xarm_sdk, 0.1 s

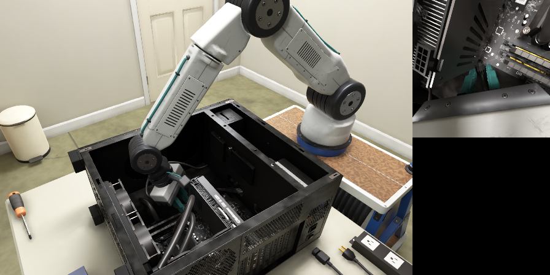R 759 -115 47, -34 20 -92, 82 55 -18, 23. Camera 1045 389 721, -47 -65 -60, -80 59 -1
arm.set_servo_cartesian([759.5, -115.3, 46.5, -168.7, -20.7, 119.7])
arm.set_gripper_position(180)

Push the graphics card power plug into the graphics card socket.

arm.set_servo_cartesian([759.6, -115.3, 46.3, -168.7, -20.7, 119.8])
arm.set_gripper_position(2)
